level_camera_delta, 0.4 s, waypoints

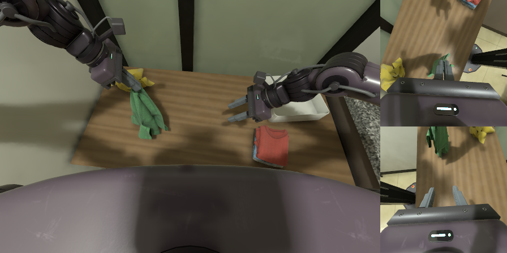R 148 463 279, -65 76 8, 12 0 99, 45. L -162 358 309, 42 91 7, 18 0 -98, 2. Base. Head 0 64. Camera 722, 0 90 43, 100 0 0

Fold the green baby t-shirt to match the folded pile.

R497500502502501512500 L532453505502507487498 B500500500
